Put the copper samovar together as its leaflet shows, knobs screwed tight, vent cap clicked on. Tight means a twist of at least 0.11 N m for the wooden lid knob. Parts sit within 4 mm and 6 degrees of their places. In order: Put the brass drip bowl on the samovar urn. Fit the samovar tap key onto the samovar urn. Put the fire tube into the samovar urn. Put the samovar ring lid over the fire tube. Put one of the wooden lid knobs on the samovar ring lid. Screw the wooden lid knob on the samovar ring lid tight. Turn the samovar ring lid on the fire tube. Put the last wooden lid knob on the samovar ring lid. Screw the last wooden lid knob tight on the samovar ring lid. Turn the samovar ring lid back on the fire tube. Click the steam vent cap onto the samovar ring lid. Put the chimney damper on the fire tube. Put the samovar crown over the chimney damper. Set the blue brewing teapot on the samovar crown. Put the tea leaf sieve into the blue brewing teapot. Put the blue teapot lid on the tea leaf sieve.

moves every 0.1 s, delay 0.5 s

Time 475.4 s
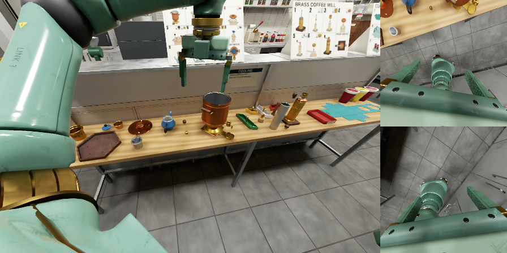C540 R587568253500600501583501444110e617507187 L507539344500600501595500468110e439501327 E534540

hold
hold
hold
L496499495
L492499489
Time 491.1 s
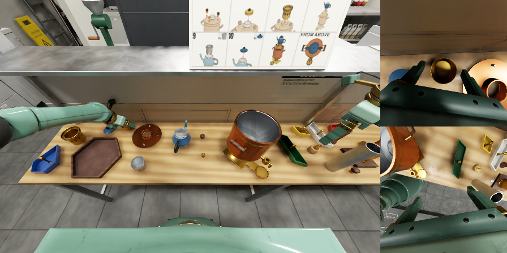C552 R611582309500600500588500548110e637535242 L404645367510591540597500475088e387554287 E500552

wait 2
L500499499500500499460
L500499499500500499460
L500499500500500500460
L500500500500500500490
L500500500500500500490
L500499500500500500490
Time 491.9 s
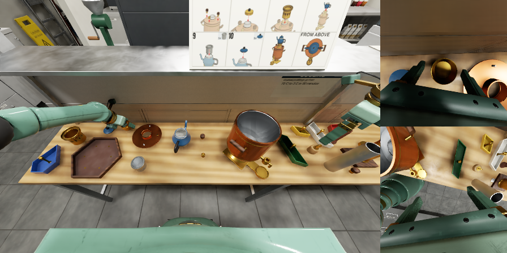C552 R611582309500600500588500548110e637535242 L404645368510591540597500475088e387554287 E500552

hold
hold
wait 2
L500492499
L501485498
L508480492
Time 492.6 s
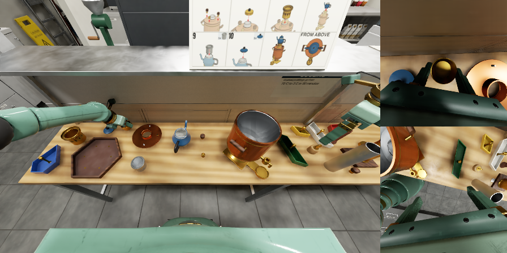C552 R611582309500600500588500548110e637535242 L404645368511591540597500475057e387554287 E500552

L516477484e490475496
L525477476e489474493
L531479470e487484489
L533481468499500500500e487493487
L534480468
L534480468
L534481468
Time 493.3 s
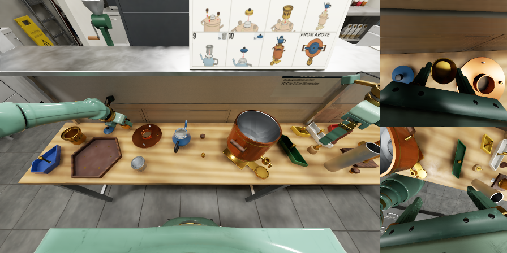C552 R611582309500600500588500548110e637535242 L408638364510591540597500475057e384547285 E500552

L532481470
L528483473
L521488480
L515492487
L507496494
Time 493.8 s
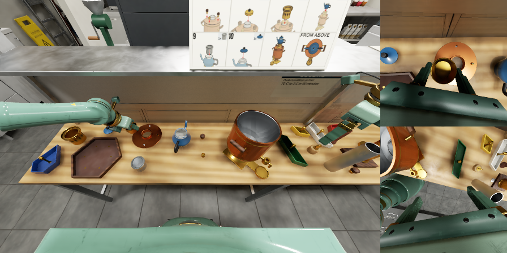C552 R611582309500600500588500548110e637535242 L425627348510591540597500475057e378541279 E500552

hold
L500499499
hold
hold
B499496500
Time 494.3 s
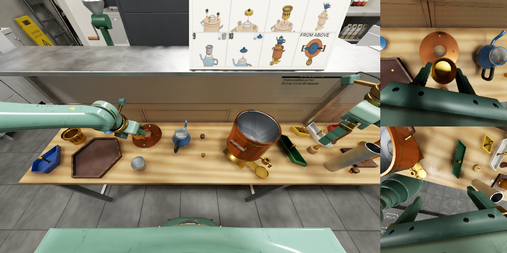C552 R611582309500600500588500548110e637535242 L439619336510591540597500475057e377539279 E500552

B498488500
B497480500
B496472499
B494466499
B493460500
L501499499 B493457499
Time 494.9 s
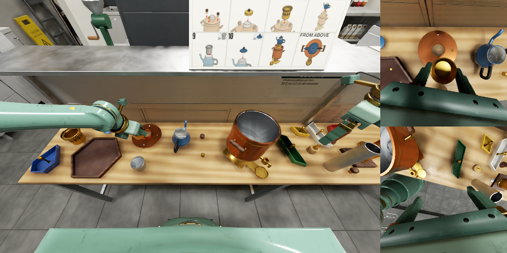C552 R611582309501600500588500548110e637535242 L439619335511591539597500475057e378538279 E500552

B492453499
B492451499
B492451499
B492453499
B493456500
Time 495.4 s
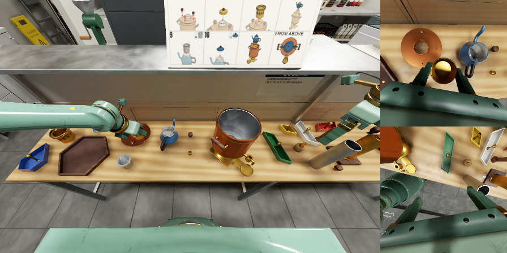C552 R611582309500600500588500548110e637535242 L439619335510591540597500475057e377538279 E500552

B494461499
B494467499
B495474500
B497481500
B498490500
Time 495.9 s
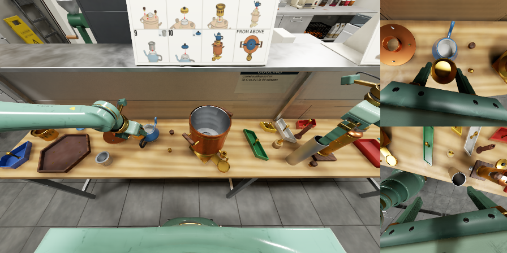C552 R610583309500600500588500548110e634535242 L439619335510591539597500475057e375539280 E500552

hold
hold
hold
hold
hold
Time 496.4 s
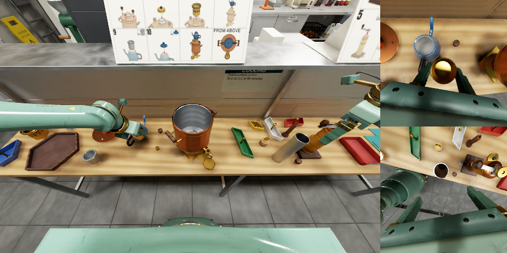C552 R610583309500600500588500548110e636535242 L439619335510591540597500475057e376539280 E500552

hold
hold
L505501494
L511504487
L519508478
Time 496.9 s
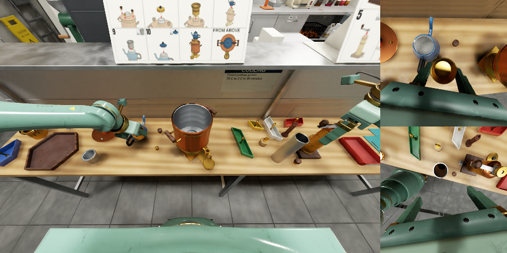C552 R611583309500600500588500548110e636535242 L439619335510591539597500475057e377539279 E500552

L525511471
L531512467
L534513465
L537513467500499500500
L540512469e534518526
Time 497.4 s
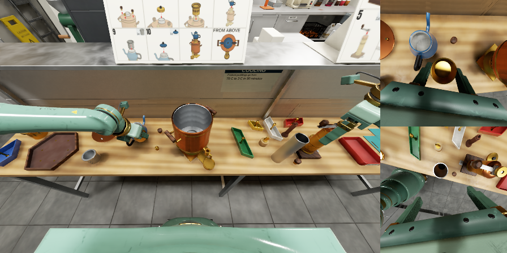C552 R611582309500600500588500548110e637535242 L444621330510591540597500475057e379540281 E500552

L543511472499498500500
L543511475499498500500
L544511477500498500500
L545510478501498500500
L547509482500498499500e555519513
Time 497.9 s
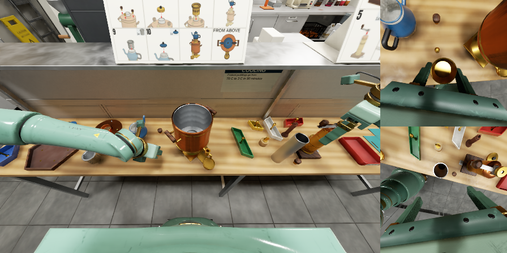C552 R611582309500600500588500548110e637535242 L463628313510591540597500476057e391550291 E500552

L548507487500498499500
L550505493500498500500
L551504499500498500500
L550502504
L547501507500499499500
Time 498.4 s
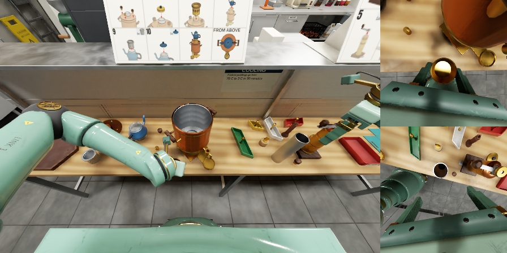C552 R611582309500600500588500548110e637535242 L487634301508591540598500480057e418561302 E500552

L537500514
L524500520
L513500521
L505499519
L501499511
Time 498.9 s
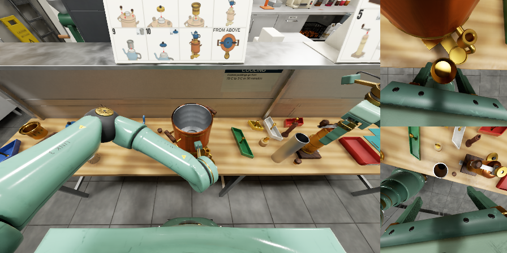C552 R611582309500600500588500548110e637535242 L514637302506591540599501484057e445567302 E500552

L499499504
hold
hold
hold
hold
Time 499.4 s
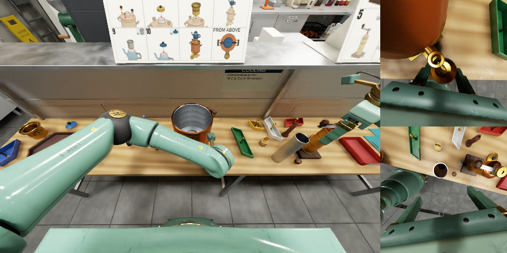C552 R611582309500600500588500548110e637535242 L521637311507591540599500484057e449567302 E500552

hold
hold
hold
L501500499500499500500
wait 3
L499503500
L498507500e501501499
L499508500
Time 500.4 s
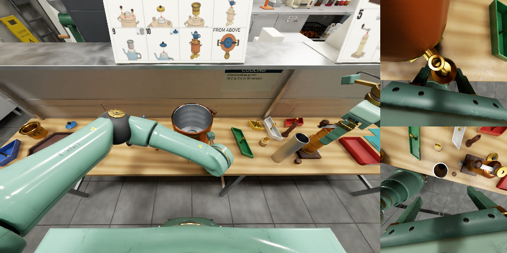C552 R611582309500600500588500548110e637535242 L521637311507591540599500484057e449567302 E500552

L500507500
L500507500
L499506500
hold
L500501499
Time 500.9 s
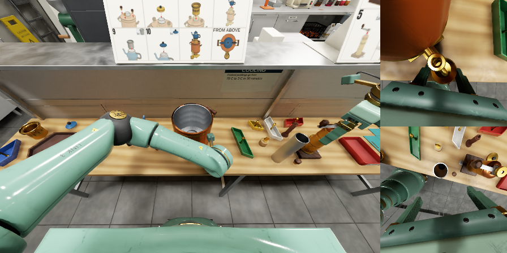C552 R611582309500600500588500548110e637535242 L521640311506591540599500485057e450568301 E500552

hold
hold
L500500499500500500517
hold
hold
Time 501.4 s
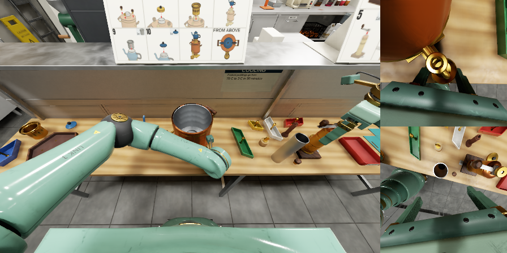C552 R611582309500600500588500548110e637535242 L521642311506591541599500485057e450569301 E500552

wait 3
R494503500501495500460 L499492497
R487506501501490501460 L499485494
R481509501502486502465 L498480492
R478510502502483502500 L496477491
R477511502502482502500 L490477488498501501500
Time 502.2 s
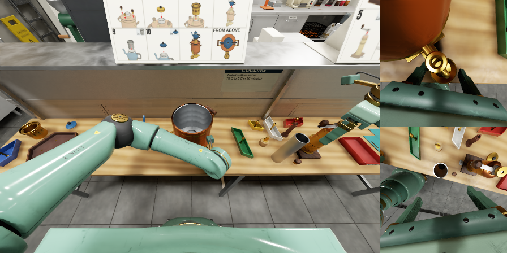C552 R611582309500600500588500548110e637535242 L521642311506591540599500485074e450569301 E500552

R476512502502482502500 L481478485496502501500
R476512502502482503500 L470477483493502501500
R476511502502482503500 L461476483491502502500
R477511501502482503500 L455478490492501502500
R477511501502482503500 L452482497493500502500
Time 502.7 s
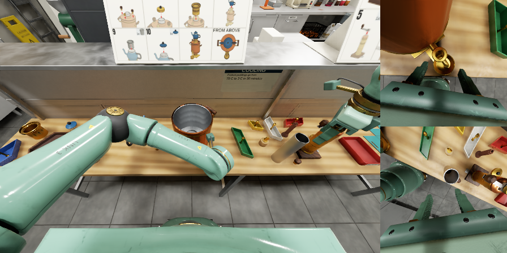C552 R601588310498600502572500570055e636534245 L518632306507592540599500484074e447564303 E500552

R476511501502482503500 L450484503494500502500
R476511501501482503500 L450486507494500502500
R477511501501482503500 L449486508494500502500
R477511502501483503500e494495518 L449486508494500502500
R477512502501482503500 L449486508494500502500
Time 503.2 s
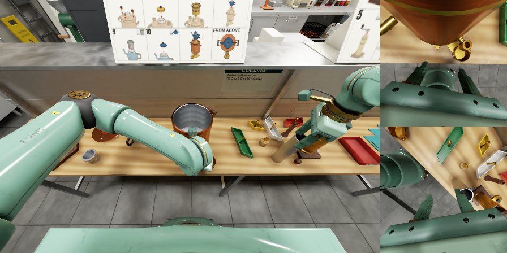C552 R589594311492600504547500588055e635533249 L500621300506596528598499481074e432556306 E500552

R478512502500482503500 L449486509495500501500
R480513503500482503500 L449487509495500501500
R482513504500482503500 L448486509494500502500
R484514505500482503500 L449486508494500502500
R485514506500482503500 L449485508495500502500
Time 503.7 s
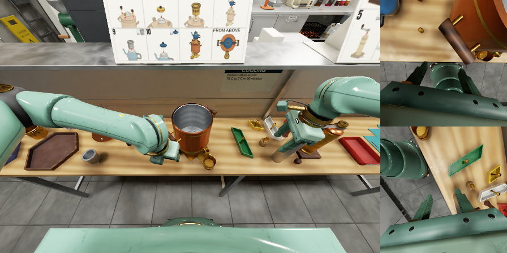C552 R575601312486599502511500599055e632532259 L471612304504598517598500481074e398546297 E500552

R487514507500482503500 L449484506495500501500
R490514508499482503500 L449483504496500501500
R493514508499482503500 L449482502
R497513508499482503500 L450481500498499501500
R502512509499483503500 L450480499498499501500
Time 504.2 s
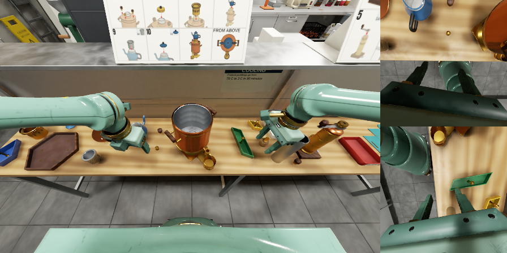C552 R566608314482598496480500598055e628533268 L446605308502600509598500480074e379541281 E500552

R507511510499483502500 L451481499
R514510511499482502500 L449480499498500501500
R518509511498482502500e495504506 L450480499
R521508511498482502500e494504507 L452481499
R522508511498482502500e494505507 L457483498499500501500
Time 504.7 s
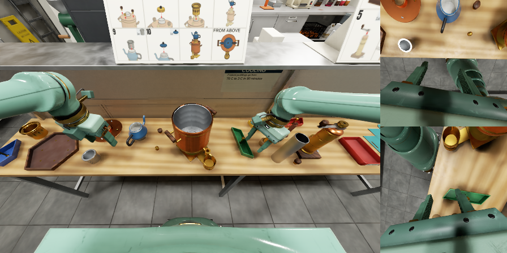C552 R562616319479597486446500584055e622538278 L417595309501600503598499481074e365537256 E500552

R523508511498482502500 L467488498
R524508512497482501500 L478492499499500501500
R523507512497482501500 L490496500
R523507512498482501500
R523507512498482501500 L499500500
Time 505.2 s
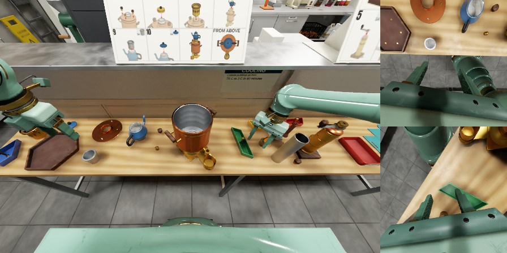C552 R570621325481596478423500563055e619540281 L394586308501600501598499481074e361536244 E500552

R523508512498482500500
R523508512498482500500
R523507512497482500500
R520506510498485500500
R515504507499489500500
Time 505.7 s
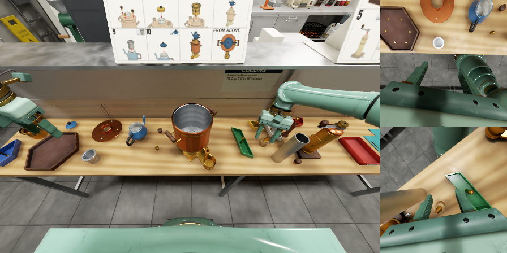C552 R583625332488594468406500534055e614545286 L386582308500600500598500481074e361536240 E500552

R508502503499494499500
R502500501500498499500
hold
hold
L501499499
